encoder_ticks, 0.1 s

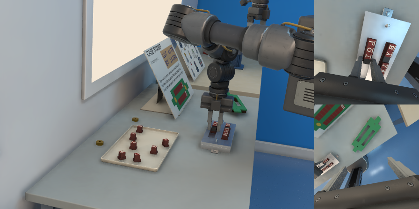R joints -35 140 50 110 -76 37 150, 466 -342 332, 0 0 -100, 0 -100 0, 110. L joints 96 3 -113 111 -67 -2 -52, 409 40 39, 0 0 -100, -93 -37 0, 23. Torso joints 766. Camera -222 1287 561, 55 -77 -31, -80 -60 7
1648,3643,2612,3301,1183,2466,3756,110,3138,2083,764,3315,1288,2020,1461,23,766

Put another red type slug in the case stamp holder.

1648,3643,2612,3302,1183,2466,3756,110,3145,2084,769,3320,1285,2027,1464,30,766
